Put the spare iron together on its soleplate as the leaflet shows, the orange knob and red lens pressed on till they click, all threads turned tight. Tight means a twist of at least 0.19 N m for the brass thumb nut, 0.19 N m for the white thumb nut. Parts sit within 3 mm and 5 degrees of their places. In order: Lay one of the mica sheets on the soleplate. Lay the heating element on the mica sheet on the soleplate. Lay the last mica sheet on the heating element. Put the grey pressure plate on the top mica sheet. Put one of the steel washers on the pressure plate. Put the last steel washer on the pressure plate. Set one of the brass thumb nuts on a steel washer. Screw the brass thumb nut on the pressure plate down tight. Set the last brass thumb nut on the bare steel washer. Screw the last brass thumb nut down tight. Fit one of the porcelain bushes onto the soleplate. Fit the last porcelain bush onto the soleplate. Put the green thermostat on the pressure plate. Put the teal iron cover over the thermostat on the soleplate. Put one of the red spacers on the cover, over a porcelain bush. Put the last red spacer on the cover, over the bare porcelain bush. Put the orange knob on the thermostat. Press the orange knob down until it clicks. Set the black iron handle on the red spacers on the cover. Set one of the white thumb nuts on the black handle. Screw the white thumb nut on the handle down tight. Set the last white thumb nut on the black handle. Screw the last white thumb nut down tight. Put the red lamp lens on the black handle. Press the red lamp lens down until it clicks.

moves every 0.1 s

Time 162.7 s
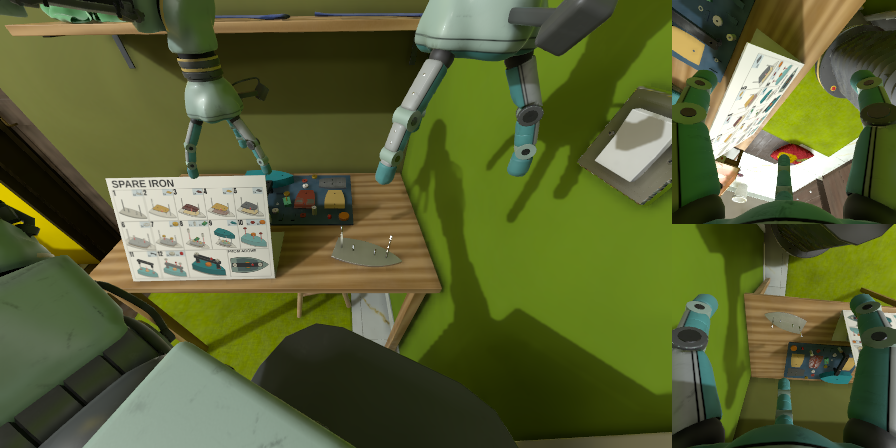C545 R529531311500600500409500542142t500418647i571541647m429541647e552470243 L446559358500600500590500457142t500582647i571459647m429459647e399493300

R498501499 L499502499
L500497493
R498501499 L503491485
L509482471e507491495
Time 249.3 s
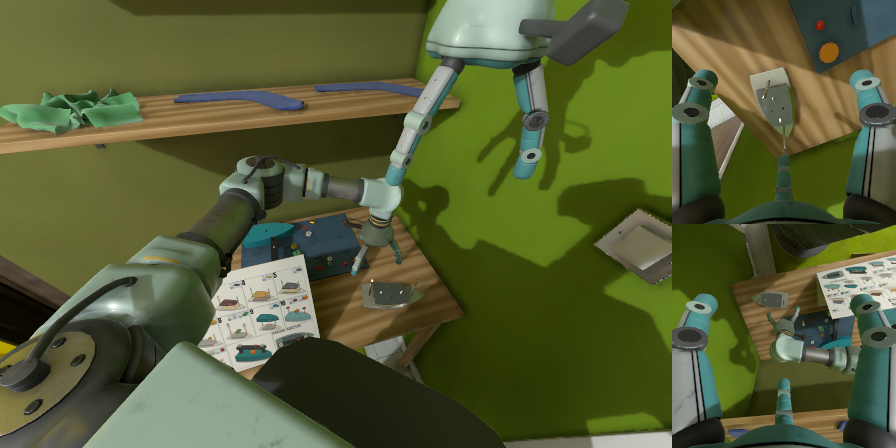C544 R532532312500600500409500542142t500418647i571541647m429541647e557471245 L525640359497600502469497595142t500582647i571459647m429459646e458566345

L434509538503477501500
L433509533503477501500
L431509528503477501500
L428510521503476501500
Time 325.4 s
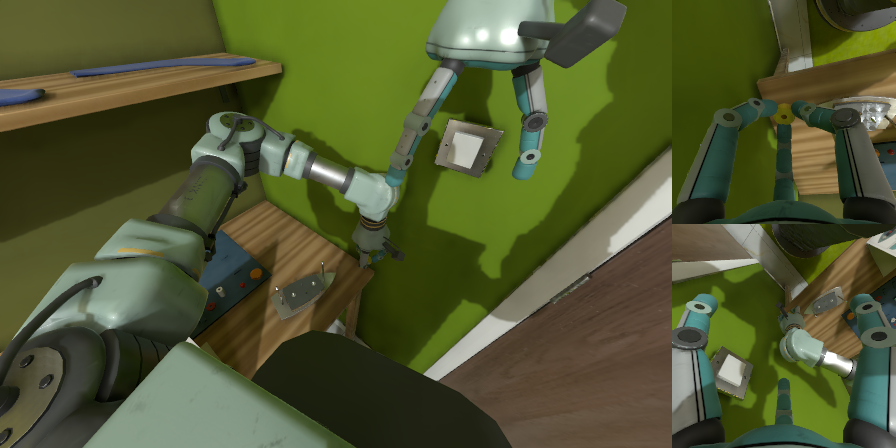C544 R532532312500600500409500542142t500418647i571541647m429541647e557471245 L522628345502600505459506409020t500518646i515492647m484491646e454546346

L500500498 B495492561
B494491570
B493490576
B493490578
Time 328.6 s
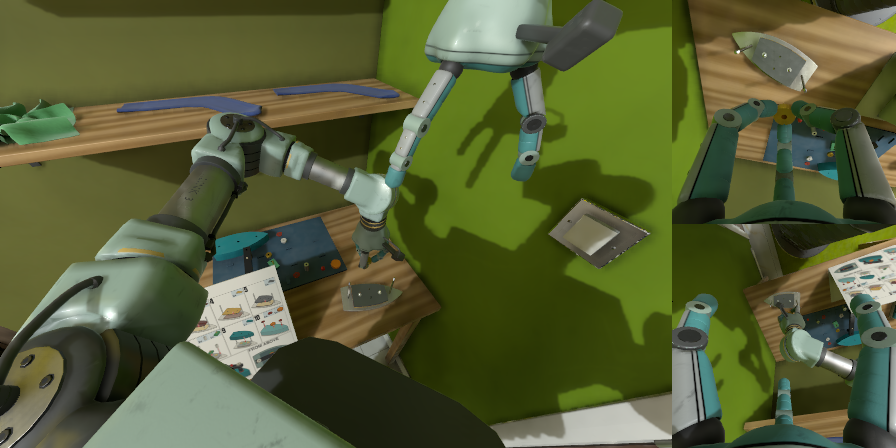C544 R532532312500600500409500542142t500418647i571541647m429541647e558471246 L522628345503600505459505409019t500518646i515492647m484492646e455547346

L500507499
L500517499
L499532499
L499541500
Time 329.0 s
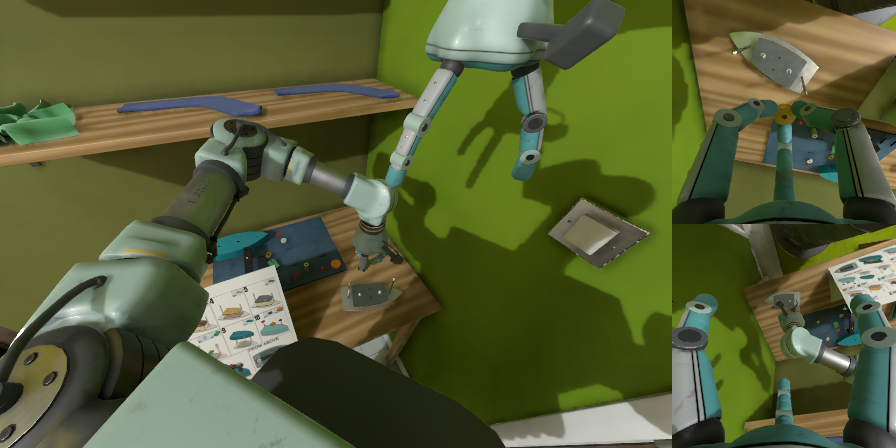C544 R532532312500600500409500542142t500418647i571541647m429541647e558471246 L522633346503600505459505409019t500518646i515492647m484492646e455550346

L498546500500499500500
L498546501
L498538500
L499528499
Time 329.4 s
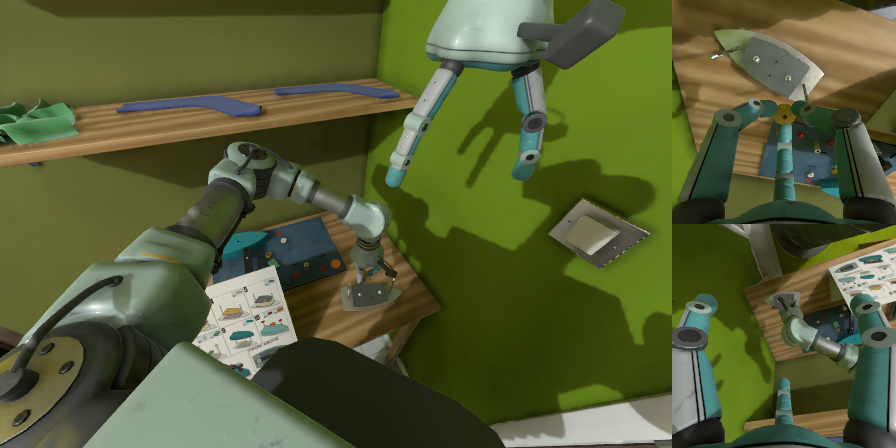C544 R532532312500600500409500542142t500418647i571541647m429541647e558471245 L521649346502600504460505408019t500518646i515492647m484492646e456561346

L500515499
hold
hold
hold
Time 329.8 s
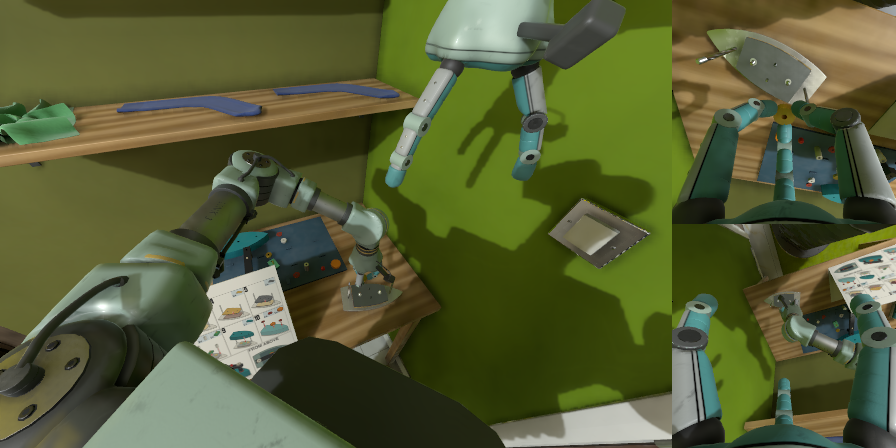C544 R532532312500600500409500542142t500418647i571541647m429541647e558471245 L521653346502600505460505408019t500518646i515492647m484492646e457564346

L499508499
L498517499
L498528499500499500500
L499533499
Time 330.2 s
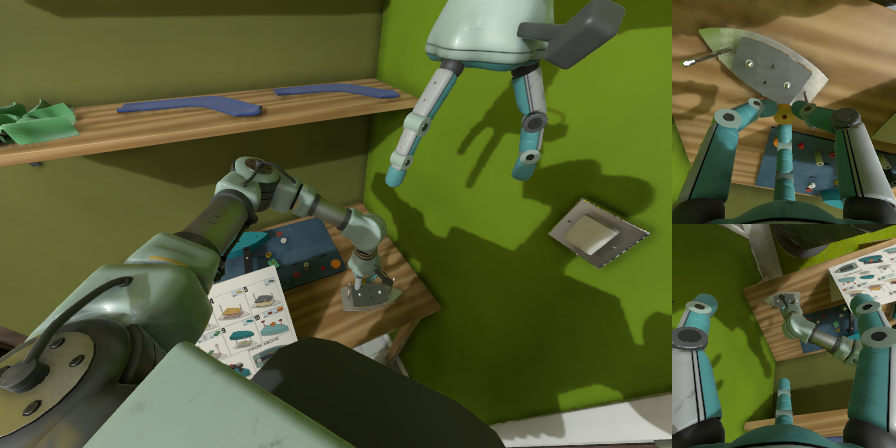C544 R532532312500600500409500542142t500418647i571541647m429541647e558471246 L521659346502600505461505408019t500518646i515492647m484492646e457567345

L500535499
L500535498
L500529498
L500522498
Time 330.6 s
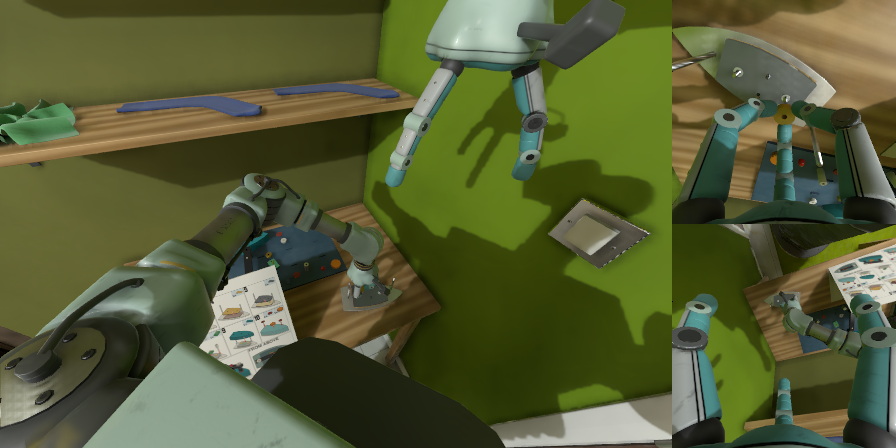C544 R532532312500600500409500542142t500418647i571541647m429541647e558471245 L520670346502600504461505408019t500518646i515492647m484492646e458576343

L500512499
hold
hold
hold
L501504498
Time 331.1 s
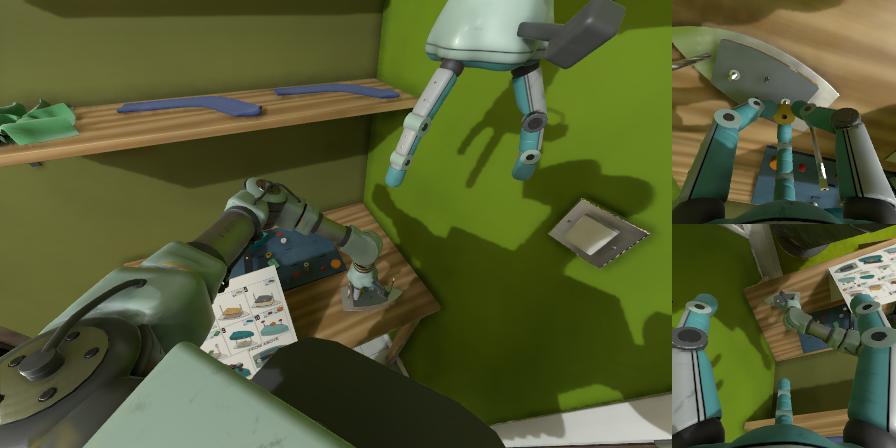C544 R532532312500600500409500542142t500418647i571541647m429541647e558471246 L520672346503600505461505408019t500518646i515492647m484492646e459578343

L501508498500501500500
L501510498
L500508498
L500505499
